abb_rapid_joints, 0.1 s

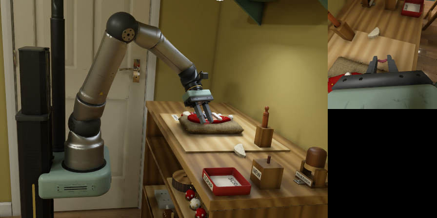R joints -123 -23 -100 118 -67 77 -60, 486 -66 81, 24 -62 -74, -93 -36 0, 28. Torso joints 375. Camera 75 -1113 404, 22 94 -25, 98 -21 7
MoveAbsJ [-123.5,-22.5,-100.2,117.8,-67.3,77.4,-60.0], vmax, fine, tool0;
g_MoveTo 27.9;
Set_torso [374.8];

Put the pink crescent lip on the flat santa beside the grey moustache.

MoveAbsJ [-111.7,-20.3,-87.7,122.2,-69.2,67.8,-70.5], vmax, fine, tool0;
g_MoveTo 25.0;
